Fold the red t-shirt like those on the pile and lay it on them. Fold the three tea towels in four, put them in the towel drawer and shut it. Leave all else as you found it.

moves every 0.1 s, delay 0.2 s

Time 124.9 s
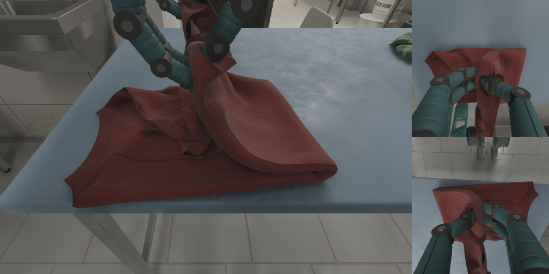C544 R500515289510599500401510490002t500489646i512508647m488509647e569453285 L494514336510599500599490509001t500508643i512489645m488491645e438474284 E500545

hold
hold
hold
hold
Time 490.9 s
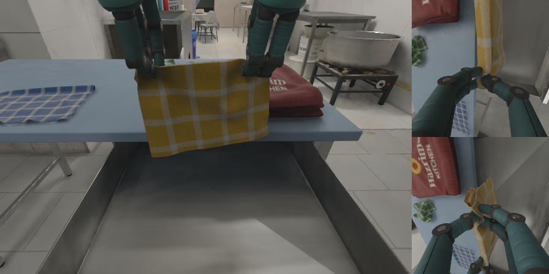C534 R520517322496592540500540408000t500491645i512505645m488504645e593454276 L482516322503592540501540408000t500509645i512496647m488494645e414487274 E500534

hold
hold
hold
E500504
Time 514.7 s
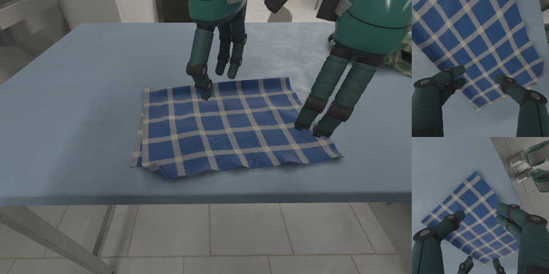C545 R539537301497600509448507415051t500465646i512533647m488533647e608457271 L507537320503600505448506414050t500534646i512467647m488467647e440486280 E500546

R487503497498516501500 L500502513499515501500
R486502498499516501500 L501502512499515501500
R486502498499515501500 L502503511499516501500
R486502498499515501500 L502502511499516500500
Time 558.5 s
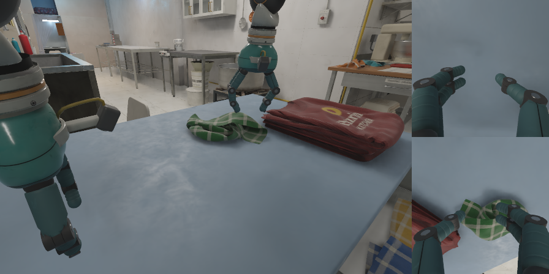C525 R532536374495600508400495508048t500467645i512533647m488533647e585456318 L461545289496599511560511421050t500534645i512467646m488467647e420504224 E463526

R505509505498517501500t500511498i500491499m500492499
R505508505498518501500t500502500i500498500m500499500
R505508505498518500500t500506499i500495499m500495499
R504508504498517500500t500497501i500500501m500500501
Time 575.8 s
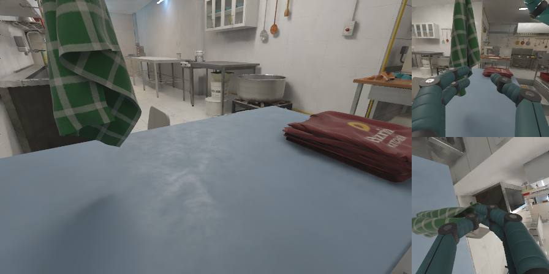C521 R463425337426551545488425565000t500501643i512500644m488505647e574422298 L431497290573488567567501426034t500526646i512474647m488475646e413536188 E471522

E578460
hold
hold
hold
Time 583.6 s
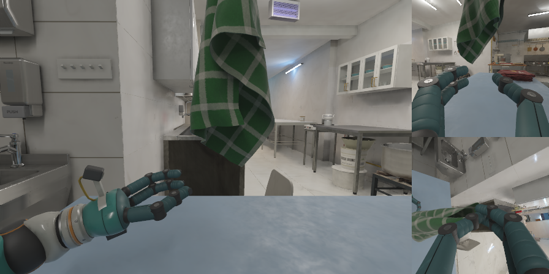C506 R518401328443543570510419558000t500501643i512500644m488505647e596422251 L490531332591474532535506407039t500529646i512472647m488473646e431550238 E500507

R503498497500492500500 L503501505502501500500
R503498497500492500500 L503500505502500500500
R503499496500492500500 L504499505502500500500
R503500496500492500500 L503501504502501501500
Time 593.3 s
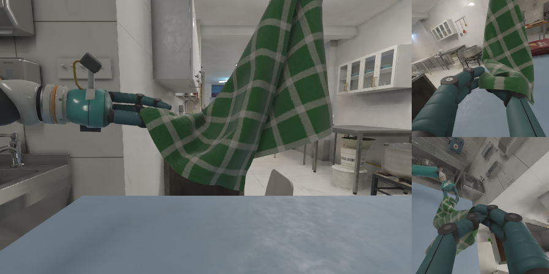C506 R547433331414532541514439578000t500501643i512500644m488505647e622452248 L480498342589508545538540417000t500507646i512499647m488495647e409530253 E500507

R504518504496502504500e505506496 L492485499501497506500
R504518503496502503500 L492485499501497506500
R504518503496501504500 L493484499501497506500
R502519504496501504500e503517502 L494485499501498506500
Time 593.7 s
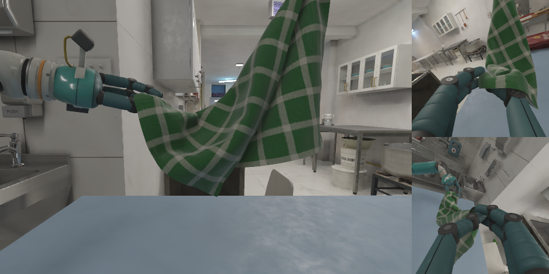C507 R550442333413529541520445581000t500501643i512500644m488505647e625457246 L476491341585516550538545419000t500507646i512499647m488495647e403523255 E500507

R501518504496501504500e503519503 L495484500501498506500
R501518504496501504500e503518502 L495483500502497506500
R501519504496501504500e503516501 L496485499501497506500
R500518503496501504500e502516501 L496482498501497506500
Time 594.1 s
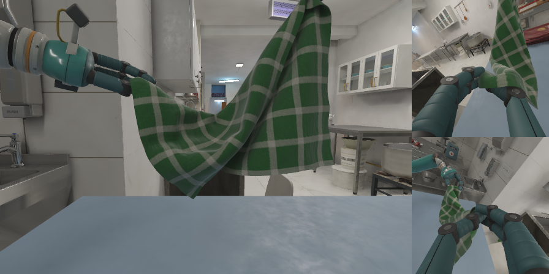C507 R551449335413527540524451584000t500501643i512500644m488505647e626462247 L474485341582522553537549421000t500507646i512499647m488495647e400518257 E500507

R499519503496502504500e501517501 L497483498501497506500
R499519503496502504500e501515500 L497483499502497506500
R499519504496501504500e501513501 L498482499502497506500
R497521504496501504500e500516502 L499484499501497506500
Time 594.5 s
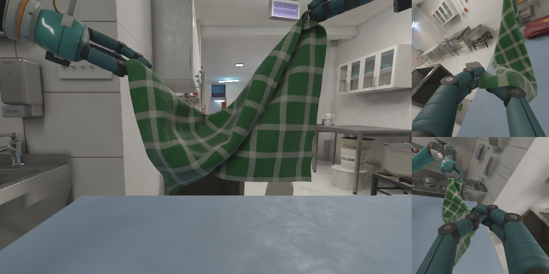C507 R551457336412524541528458586000t500501643i512500644m488505647e627470247 L472478341577528557536554424000t500507646i512499647m488495647e397511259 E500507

R496519504496501504500e500518502 L500483500501497506500
R497517503496501504500e499515501 L500480499501497506500
R496521503496501504500e499514501 L501483499501497506500
R495518503497502504500e499512500 L501480498502497506500
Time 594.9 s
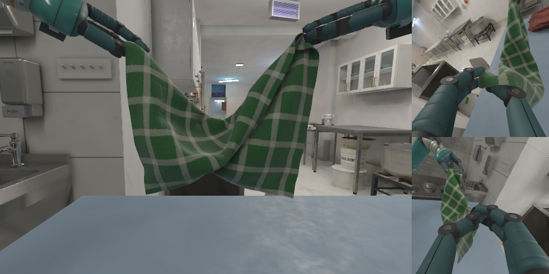C507 R550465338411521541532465588000t500501643i512500644m488505647e628476248 L471470340572534561535559427000t500507646i512499647m488495647e396503262 E500507

R494521504496502503500 L502483499501497506500
R493520504496501504500 L503481499501498506500
R493520503496501504500 L503481499501498506500
R493520504496502504500e496520503 L504481499501497506500
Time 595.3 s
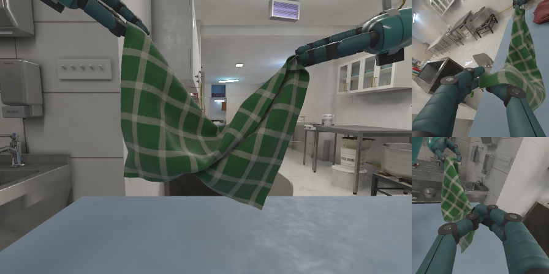C506 R547475340411519542536472589000t500501643i512500644m488505647e627482248 L472462340565539565532563430000t500507646i512499647m488495647e397494265 E500507

R492520503496502504500 L505480499501497506500
R491521503496501504500 L505480499501497506500
R491519503496501504500 L505479499502497506500
R490521503496501504500 L506480499502497506500
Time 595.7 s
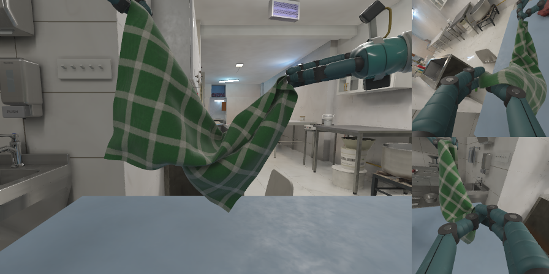C506 R544484341411516543540481590000t500501643i512500644m488505647e625490249 L473454339559544568529567432000t500507646i512499647m488495647e400484268 E500507

R489521503496501504500 L507480499501497506500
R488521504496502504500 L508479499501497506500
R488521504496502504500 L509479498501497506500
R487521503496501504500 L510479498502497506500
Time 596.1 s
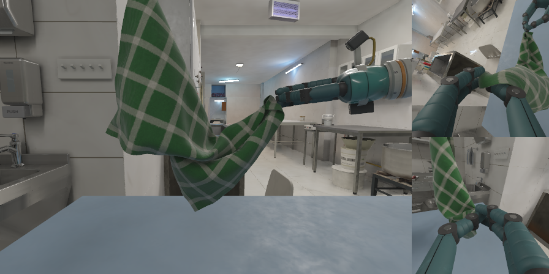C506 R539493343411513543542488590000t500501643i512500644m488505647e623497250 L476445339552547572526571435000t500507646i512499647m488495647e404474271 E500507

R487521503496501503500 L510478499502497506500
R487521503496501503500 L509480499501497506500
R492512502 L506487499
R498504500499501501500
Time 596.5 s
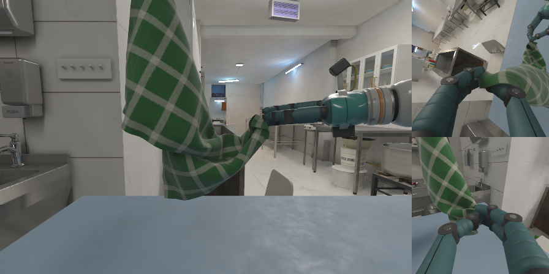C506 R534502345411511544544496590000t500501643i512500644m488505647e619504252 L480436338544550575522575437000t500507646i512499647m488495647e410464273 E500507

R500500500
hold
hold
R500500500
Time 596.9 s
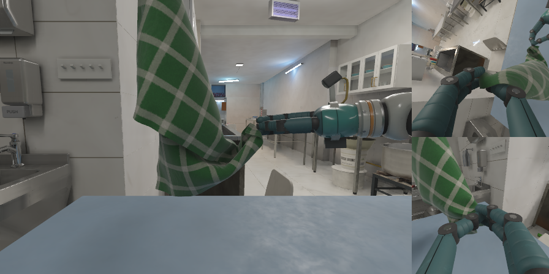C506 R532505345411510545545499589000t500501643i512500644m488505647e618506252 L481433338541551576521575438000t500507646i512499647m488495647e413460274 E500507

R500500499 L500500501
R500500497 L500500503
L500500503
R500500499
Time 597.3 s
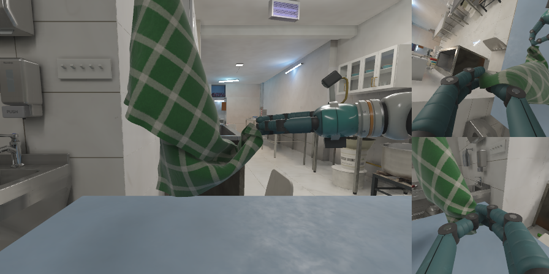C507 R532505345411510545545499589000t500501643i512500644m488505647e618506252 L481433339541551576521575438000t500507646i512499647m488495647e413460274 E500507

hold
hold
hold
hold
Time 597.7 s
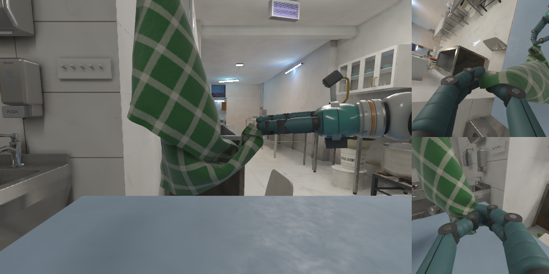C507 R532505344411510545545499589000t500501643i512500644m488505647e618506252 L481433339541551576521575438000t500507646i512499647m488495647e413460274 E500507

hold
hold
hold
hold
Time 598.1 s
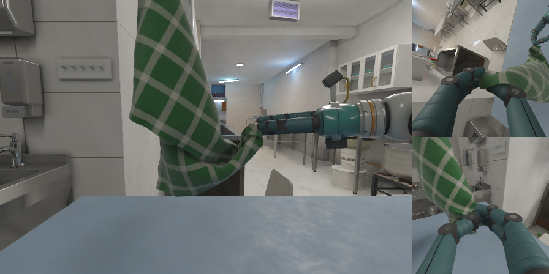C506 R532505344411510545545499589000t500501643i512500644m488505647e618506252 L481433339541551576521575438000t500507646i512499647m488496647e413460274 E500507

hold
hold
hold
hold
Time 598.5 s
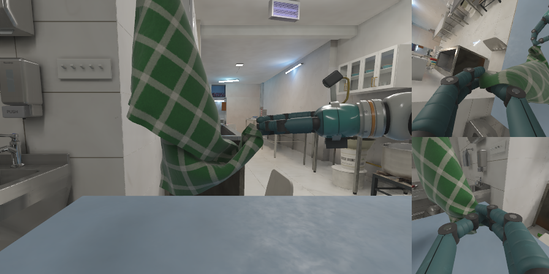C506 R532505344411510545545499589000t500501643i512500644m488505647e618506252 L481433339541551576521575438000t500507646i512499647m488496647e413460274 E500507

hold
hold
hold
hold
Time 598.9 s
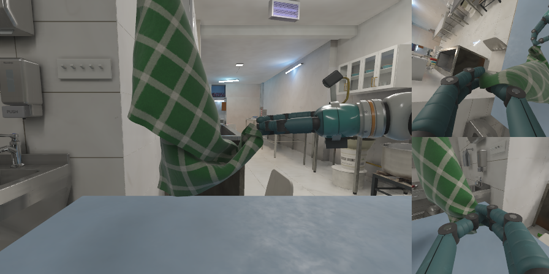C506 R532505344411510545545499589000t500501643i512500644m488505647e618506252 L481433339541551576521575438000t500507646i512499647m488496647e413460274 E500507

hold
hold
hold
hold
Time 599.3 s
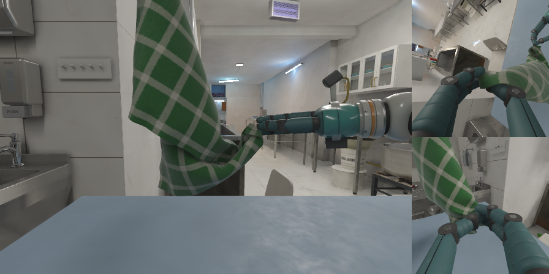C506 R532505344411510545545499589000t500501643i512500644m488505647e618506252 L481433339541551576521575438000t500507646i512499647m488496647e413460274 E500507

hold
hold
R492505500t500518488i500488493e498500503
R483509500t500511493i500493496m500486492e494503506
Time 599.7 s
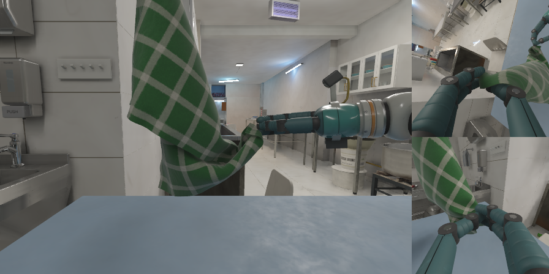C506 R532505344411510545545499589000t500501643i512500644m488505647e618506252 L481433339541551576521575438000t500507646i512499647m488496647e413460274 E500507

R480511500t500497499i500504500m500498497e491506506
R480510500t500491502i500507502m500503499e490506506
R480511499t500486503i500511503m500512502e490506506
R480512499t500490503i500508503m500508502e490507506
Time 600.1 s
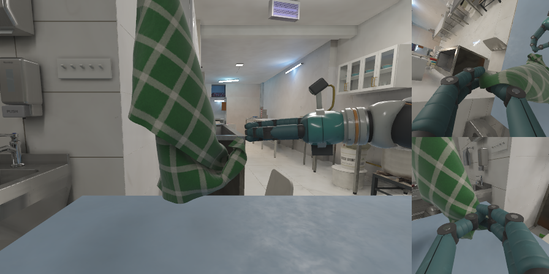C507 R525509344411510545545499589000t500499643i512502644m488502645e616507253 L481432339541551576521575438000t500507646i512499647m488496647e413460274 E500507

R480511500t500491502i500509502m500508501e490506506
R482510500i500505500m500504500e490505506
R491506499t500494500i500506500m500506500e495504502
R500502498t500497500i500503500m500503500e500501499
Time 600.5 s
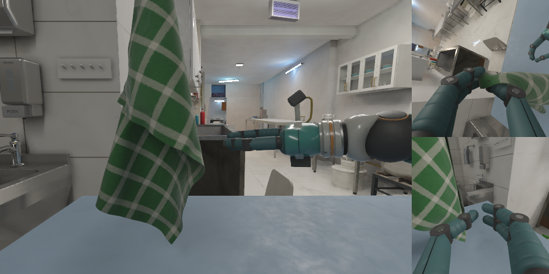C507 R516514344411510545545499589008t500487646i512512647m488512647e611510256 L481432339541551576521575438000t500507646i512499647m488496647e413460274 E500507

R504500498t500495500i500506500m500506500e503500498
R504500498i500504500m500504500e503500498
R504501498t500494500i500506500m500506500e503500498
R504498498t500497500i500503500m500503500e503499498
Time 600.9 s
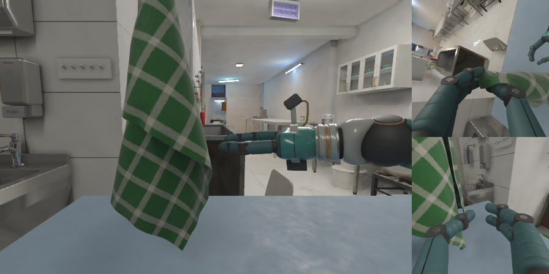C506 R516515344411510545545499589018t500482646i512517647m488517647e611511256 L481432339541551576521575438000t500507646i512499647m488496647e413460274 E500507

R504499498t500494500i500506500m500506500e503500498
R505499497e504500496
R508496491501503502500e511499490
R511492484502506503500
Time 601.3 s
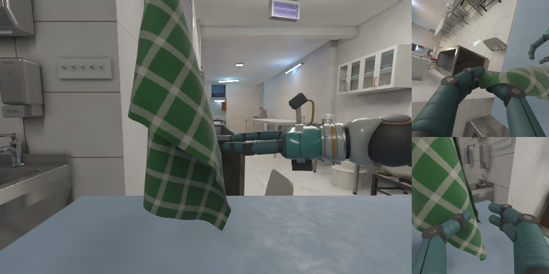C506 R517515343411510545545499589030t500476646i512523647m488523647e612511255 L481432339541551576521575438000t500507646i512499647m488496647e413460274 E500507

R512493480502508503500
R512491480503508504500
R512492480503507504500
R512492480502507503500
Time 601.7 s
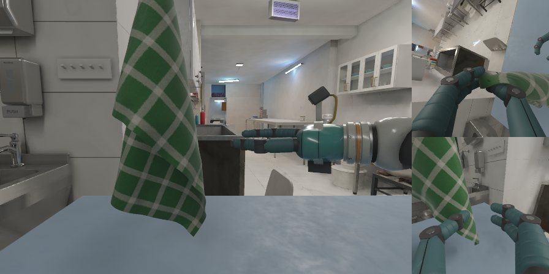C506 R522512336416505554554499584034t500474646i512525647m488525647e619509249 L481432339541551576521575438000t500507646i512499647m488496647e413460274 E500507

R512491481502508503500
R512491480503508504500
R512492480503507504500
R511492482502507503500
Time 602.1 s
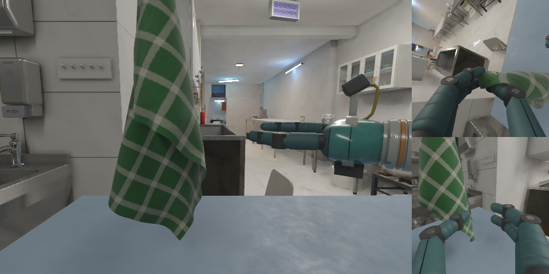C507 R528508328423499563563499577034t500474646i512525647m488525647e627507240 L481432339541551576521575438000t500507646i512499647m488496647e413460274 E500507

R507495490501504502500
R502498497
hold
hold
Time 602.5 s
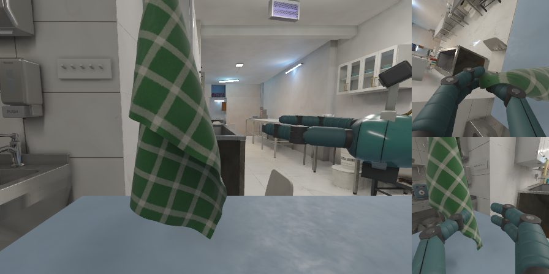C506 R532505322428495569569499572034t500474646i512525647m488525647e632505234 L481432339541551576521575438000t500507646i512499647m488496647e413460274 E500507

hold
hold
hold
hold
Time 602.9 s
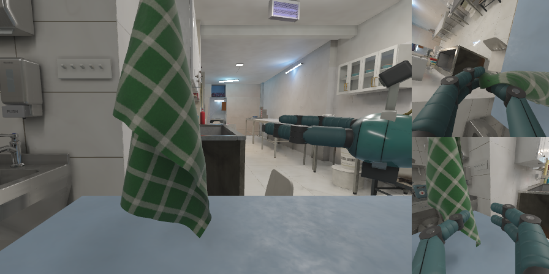C506 R532505322428494569569499572034t500474646i512525647m488525647e631505233 L481432339541551576521575438000t500507646i512499647m488496647e413460274 E500507

hold
hold
hold
hold
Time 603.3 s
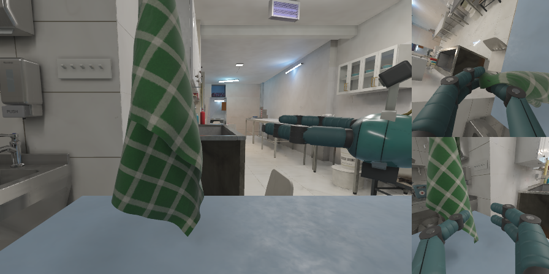C507 R532505322428494569569499572034t500474646i512525647m488525647e631505233 L481432339541551576521575438000t500507646i512499647m488496647e413460274 E500507

hold
hold
hold
hold
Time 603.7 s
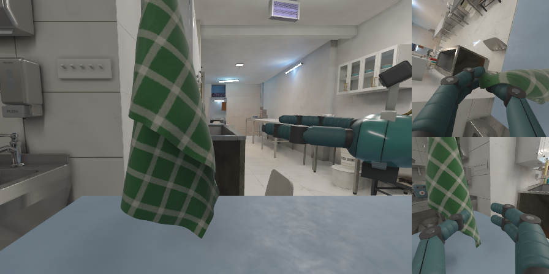C507 R532505322428494569569499572034t500474646i512525647m488525647e631505233 L481432339541551576521575438000t500507646i512499647m488496647e413460274 E500507

hold
hold
hold
hold
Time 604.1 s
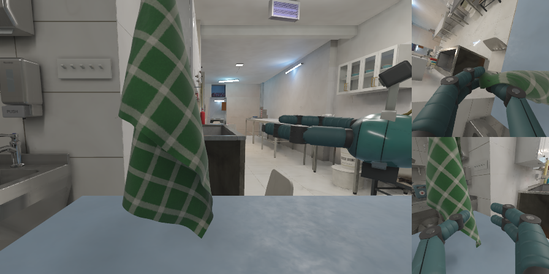C506 R532505322428494569569499572034t500474646i512525647m488525647e631505233 L481432339541551576521575438000t500507646i512499647m488496647e413460274 E500507

hold
hold
hold
hold
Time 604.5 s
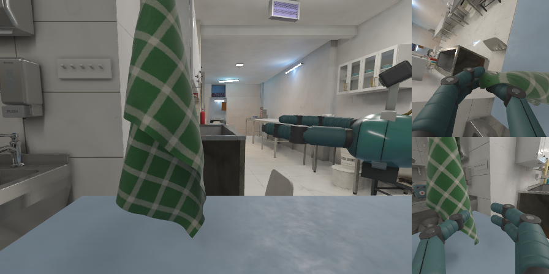C506 R532505322428494569569499572034t500474646i512525647m488525647e631505233 L481432339541551576521575438000t500507646i512499647m488496647e413460274 E500507

hold
hold
hold
hold
